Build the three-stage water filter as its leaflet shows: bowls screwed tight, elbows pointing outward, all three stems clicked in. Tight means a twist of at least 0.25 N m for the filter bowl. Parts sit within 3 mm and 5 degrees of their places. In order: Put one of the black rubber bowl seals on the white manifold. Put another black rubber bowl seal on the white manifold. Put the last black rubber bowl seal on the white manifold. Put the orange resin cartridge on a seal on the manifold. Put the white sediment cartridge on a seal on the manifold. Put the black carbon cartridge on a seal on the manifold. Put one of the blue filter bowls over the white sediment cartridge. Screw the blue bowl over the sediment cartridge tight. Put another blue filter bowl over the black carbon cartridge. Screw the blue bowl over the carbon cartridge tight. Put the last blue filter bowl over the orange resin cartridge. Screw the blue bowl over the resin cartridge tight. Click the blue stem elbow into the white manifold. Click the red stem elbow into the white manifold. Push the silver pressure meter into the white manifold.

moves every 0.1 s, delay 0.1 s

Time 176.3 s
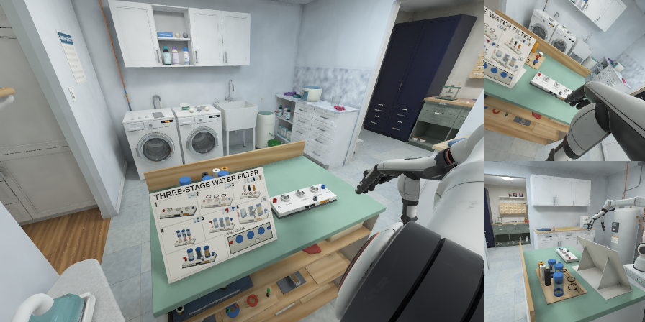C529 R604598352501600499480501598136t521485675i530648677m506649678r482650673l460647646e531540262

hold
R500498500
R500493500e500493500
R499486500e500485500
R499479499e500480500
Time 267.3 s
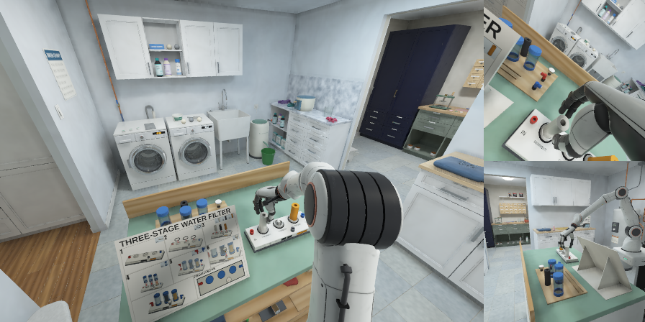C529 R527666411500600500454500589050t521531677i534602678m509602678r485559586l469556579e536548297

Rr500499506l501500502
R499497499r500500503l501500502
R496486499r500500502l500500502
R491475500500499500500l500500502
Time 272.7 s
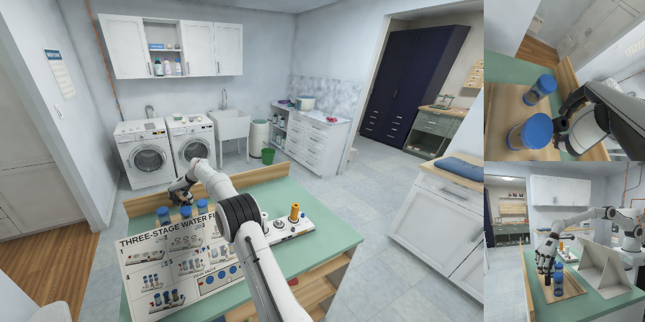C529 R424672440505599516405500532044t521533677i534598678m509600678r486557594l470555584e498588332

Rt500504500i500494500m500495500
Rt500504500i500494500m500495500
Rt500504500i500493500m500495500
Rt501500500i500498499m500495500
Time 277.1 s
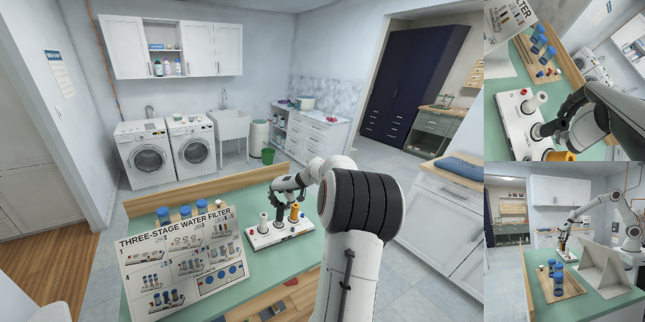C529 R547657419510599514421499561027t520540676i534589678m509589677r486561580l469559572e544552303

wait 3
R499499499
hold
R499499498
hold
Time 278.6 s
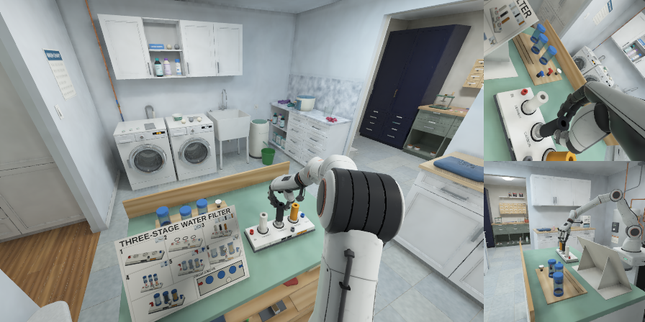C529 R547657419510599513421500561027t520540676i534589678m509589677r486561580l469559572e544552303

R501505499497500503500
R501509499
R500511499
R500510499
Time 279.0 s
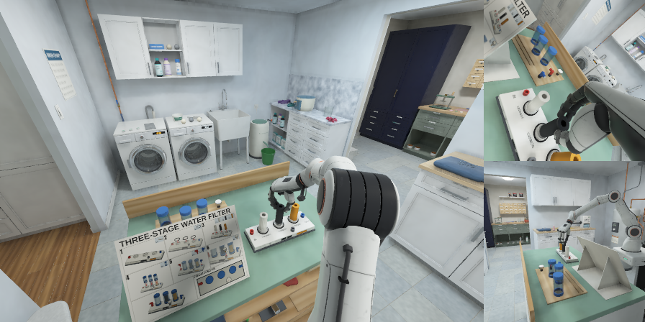C529 R547660419507599510421499561027t520540676i534589678m509589677r486561580l469559572e545554306

R500509498
R500507498
R500506499
R500505500
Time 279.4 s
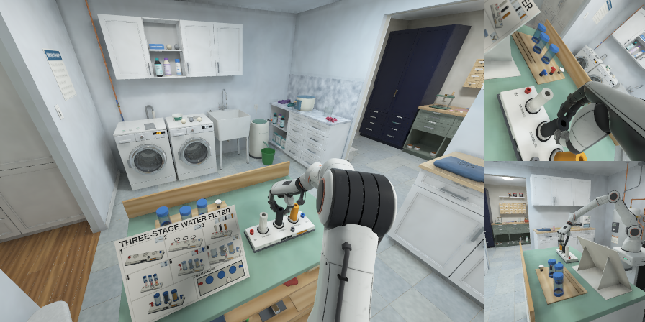C529 R547665419507599510421499561027t520540676i534589678m509589677r486561580l469559572e546555308

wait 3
Rt501509498i499495499m500497499
Rt501500500i500499500m500499500
Rt500499500i500501500m500501500
Rt500499500i500502500m500502500
Rt500499500i500502500m500503500
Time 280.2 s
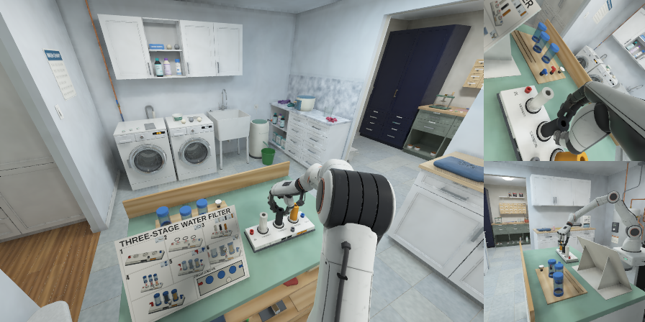C529 R547665419507599510421499561030t521538677i534590678m509589678r486561580l469559572e546555308

Rt500498500i500503500m500503500
Rt500492500i500510500m500509500r500497504l501498504
Rt500491500i500511500m500510500r500496505l500498504
Rt501495500r500498509l501497508
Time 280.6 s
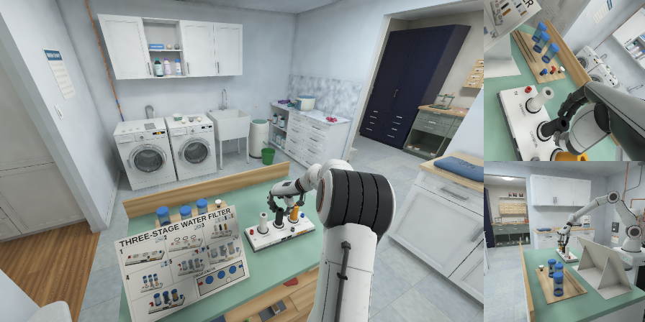C529 R547666419507599510421499561042t520533677i534597678m509597677r486559582l469558574e546555308

Ri500503500r500499505l500499505
Rr500500504l501500505
Rt500501500r500500503l501500502
Rr500500503l501500502
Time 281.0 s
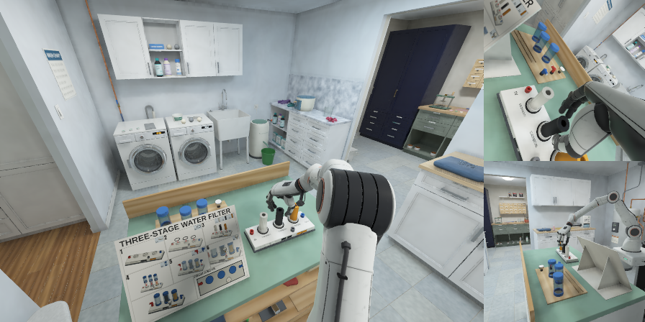C529 R547666419507599510421499561051t521530677i534602679m509602678r486557588l469556580e546555308

Rr500500503l500500502
Rr500500503l500500502
hold
Rl501499501
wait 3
R498487498t500495500i500505499m500505500
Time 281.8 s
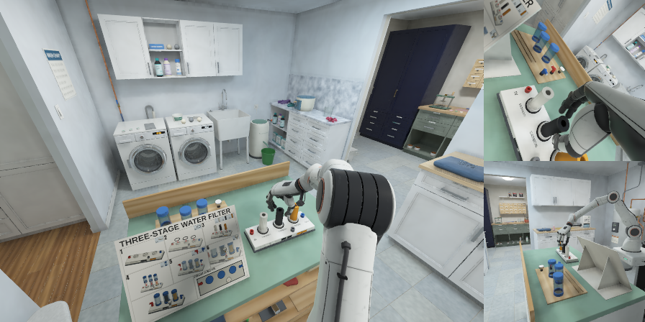C529 R547666419507599510421499561050t521531677i534602679m509602678r486557594l470555584e546555308

R493475498t500491500i500509499m500509500
R479470498500499500500i500508500
R466477499499498500500
R456484503498497501500
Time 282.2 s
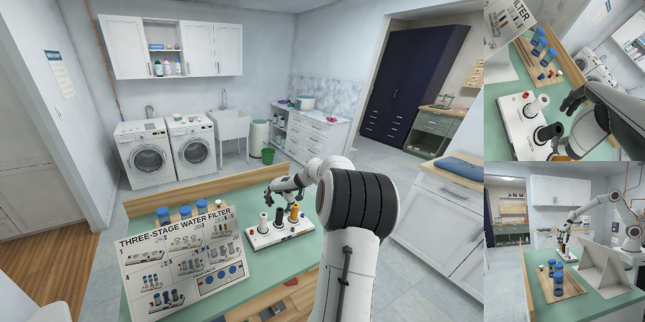C529 R543658419506599510421499561065t521523677i534610678m509610678r486557594l470555584e543553305

R452491506498497501500
R450496508
R449497509500498501500
R450497509500497501500
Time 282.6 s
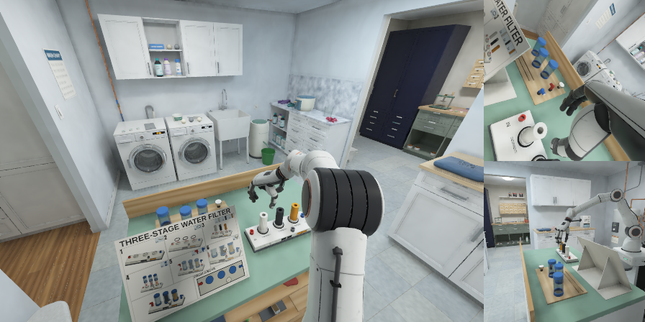C529 R523653421506600508419500558068t521522677i534611678m509611678r486557594l470555584e537552305

R451497509499497501500
R451496509499497502500
R451495509499496502500
R452495509499495502500
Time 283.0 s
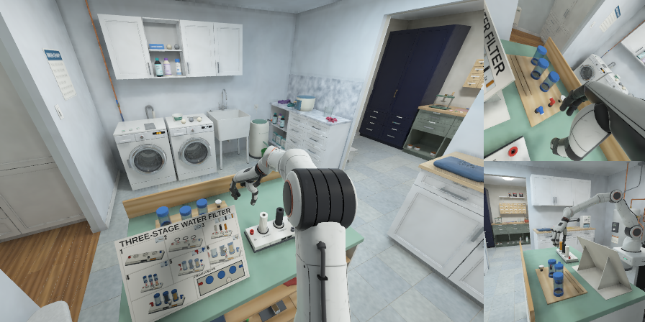C529 R501652426505600506416501555068t521522677i534611678m509611678r486557594l470555584e531555310

R452495508499495502500
R451498508499495502500
R451500508499495502500
R451504509499496502500
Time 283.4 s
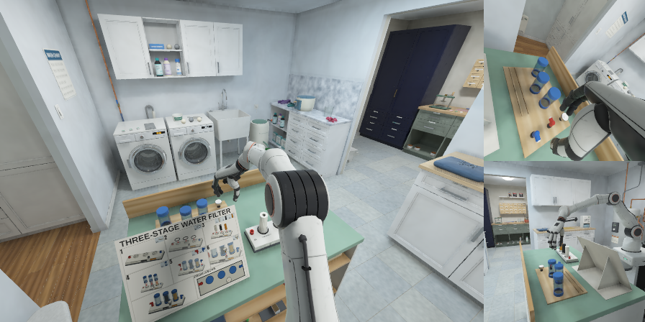C529 R477651430503600503412501547068t521522677i534611678m509611678r486557594l470555584e522563319

R453507509499496502500
R455510508499496502500
R458511508500497502500
R468512506500498502500
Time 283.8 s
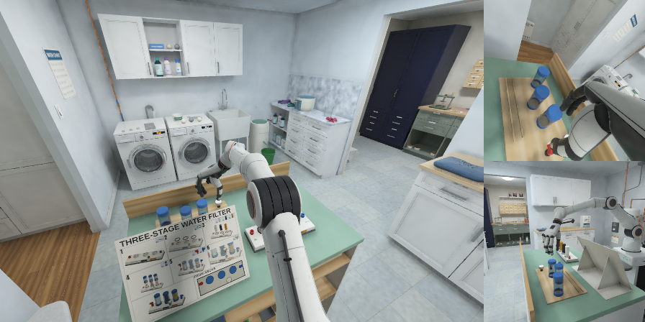C529 R459654434502600500410502543068t521522677i534611678m509611678r486557594l470555584e515571326

R478511504
R490506502
hold
R502499500501500501500
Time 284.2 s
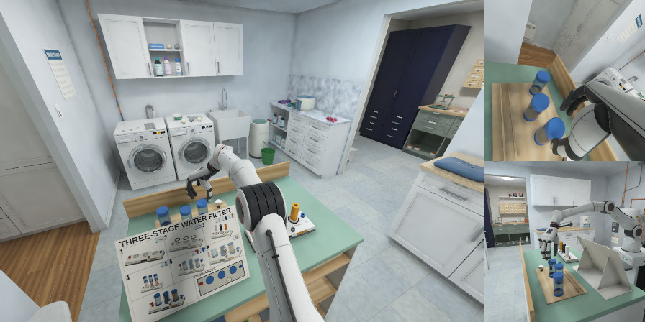C529 R448658436501600500409501541068t521522677i534611678m509611678r486557594l470555584e511577330

hold
R502499499
hold
hold
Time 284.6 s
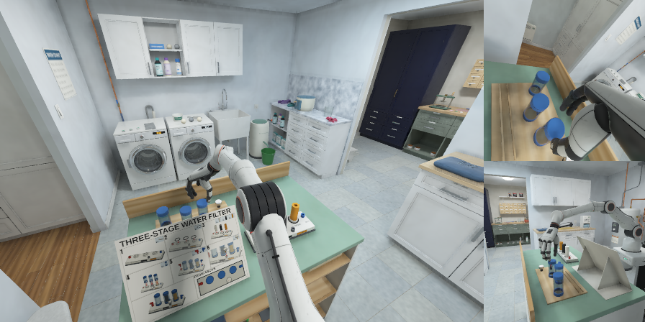C529 R448658436500600500409500541068t521522677i534611678m509611678r486557594l470555584e511577330

hold
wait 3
R502499500
hold
hold
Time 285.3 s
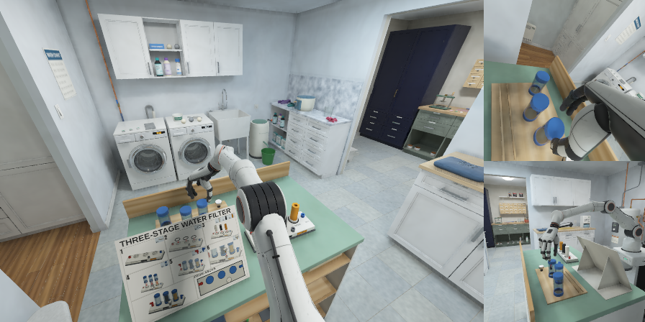C529 R449658436500600500409500541068t521522677i534611678m509611678r486557594l470555584e511577330

hold
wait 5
R502508498
R502516498
R502520499
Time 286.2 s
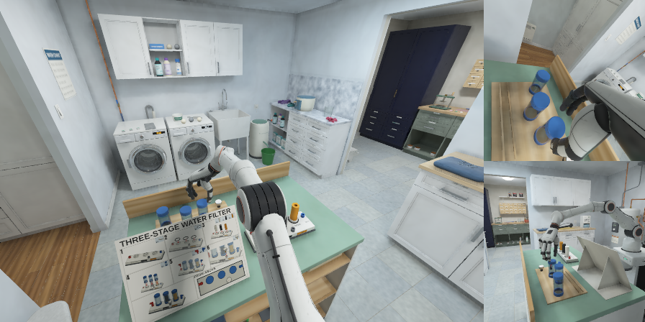C529 R449661436500600500409500541068t521522677i534611678m509611678r486557594l470555584e511577330

R501516500
R501509499
hold
R501499499
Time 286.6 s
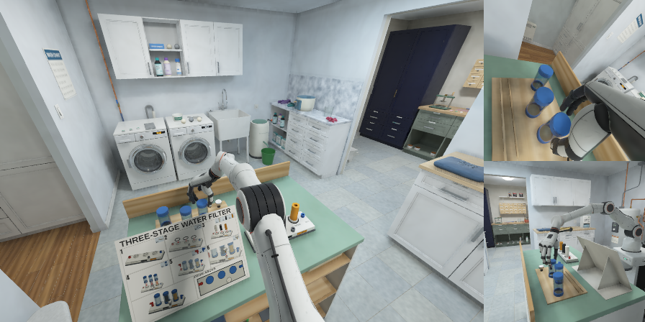C529 R449667436500600500409500541068t521522677i534611678m509611678r486557594l470555584e511579331

Rt500505500i500497500m500498500
Rt500508500i500494500m500496500
Rt500507500m500496500
Rt500505500i500494500m500496500
Rt500504500i500494500m500496500
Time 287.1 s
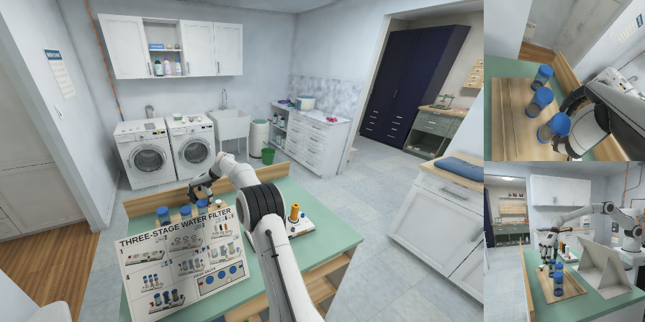C529 R449667436500600500409500541057t521529677i534606678m509608678r486557594l470555584e511579331

Ri500494500m500496500
Rt500499500i500499500m500496501
Rm500496501
Rm500495500
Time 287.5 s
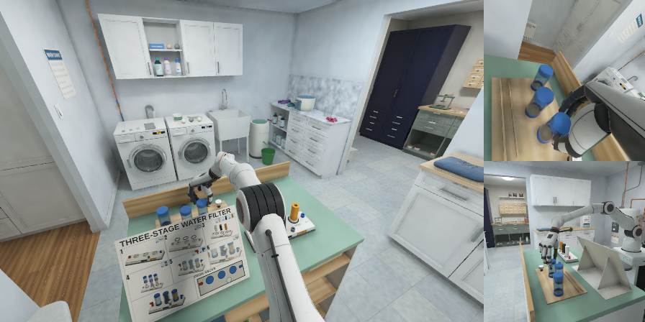C529 R449667436500600500409500541053t521529677i534603679m509602678r486557594l470555584e511579331

Rt500502500i499498500m500499500
Rt501509499i499495499m500497499r500500499l500500499
Rt501516497i499492498m500495498r500500496l501500496
Rt501520496i499490498m500492497
Rr500500496l501501496
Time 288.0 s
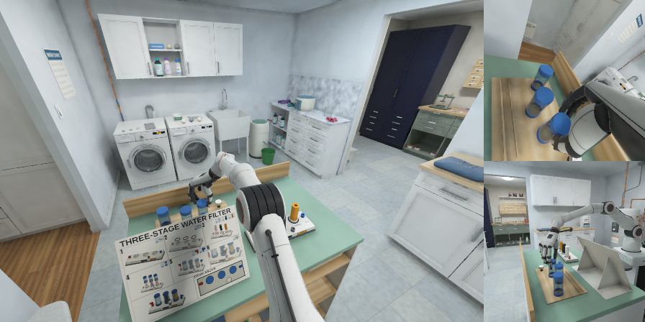C529 R449667436500600500409500541050t521530677i534601678m509600678r486557592l470556583e511579331

Ri499490498m500491497r500500496l501501496
Rr500500496
Rr500501496l500501497
R502497499r500501496l500501497
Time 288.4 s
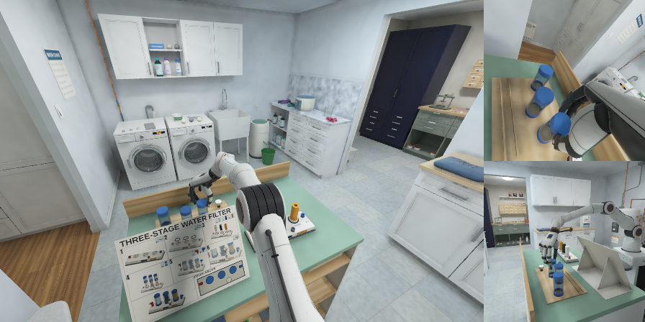C529 R449667436500600500409500541049t521530677i534601678m509600678r486557587l470557578e511579331

R506486497500499500500
R513474494r499501496l500501497
R524465490500498500500
R534464486500497500500
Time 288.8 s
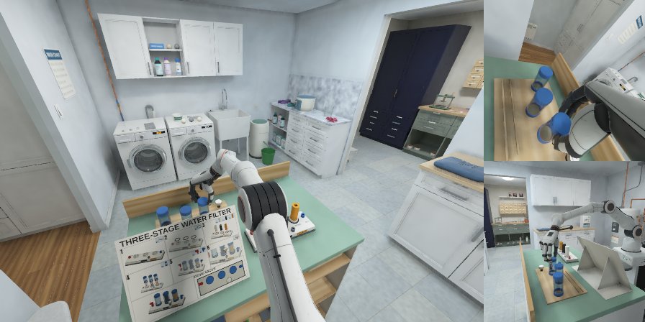C529 R453660435500600501408500540049t521530677i534601678m509600678r486558582l470558574e514573327

R540464486499497500500r500502498l500501499
R541465485499497500500
R543467484499497500500
R545469484499497500500
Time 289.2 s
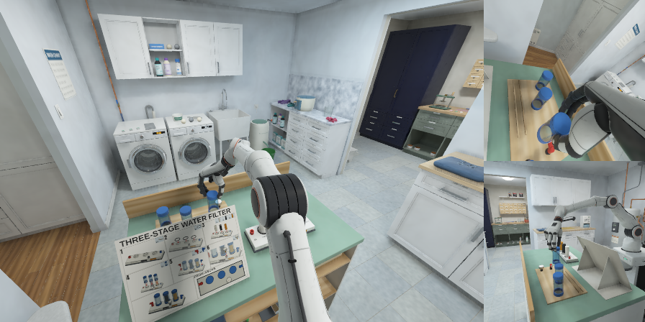C529 R467647429500600501407499536049t521530677i534601678m509600678r486560580l469559572e520565322

R547474484498498499500
R549477484498498499500
R551481484
R552485484499498499500
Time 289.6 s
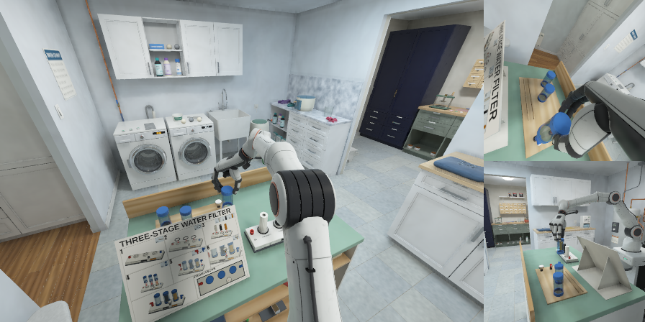C529 R489634422499600502405499533049t521530677i534601678m509600678r486560579l469559572e530556312

R553489484
R553491484
R552495485498499499500
R549498486
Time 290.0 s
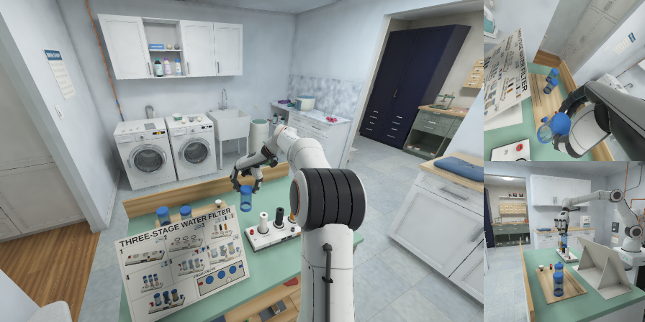C529 R508630416499600502405499531049t521530677i534601678m509600678r486560579l469559572e535553307

R540503488
R529505491
R515504495
hold
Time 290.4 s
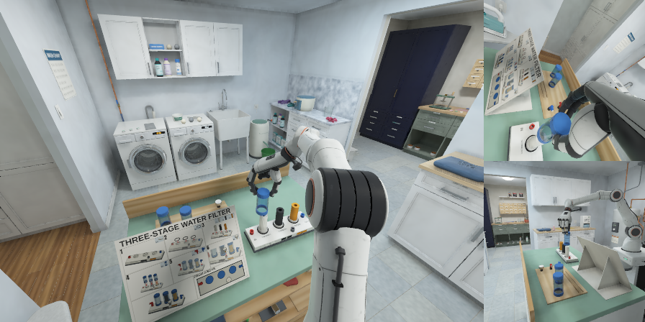C529 R525631411499600501405499531049t521530677i534601678m509600678r486560579l469559572e540552305

hold
hold
hold
hold
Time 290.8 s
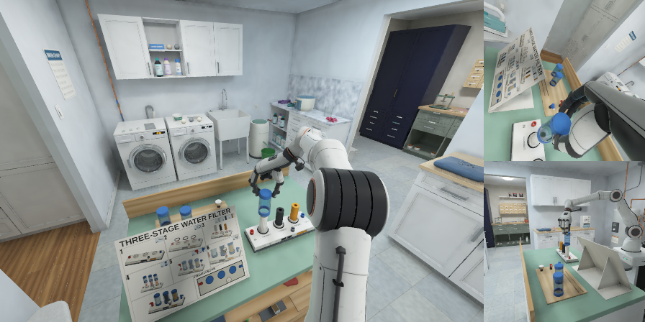C529 R527632411500600500405500531049t521530677i534601678m509600678r486560579l469559572e540553305

hold
hold
R499500499
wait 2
Rt503519496m500492498r499501500
hold
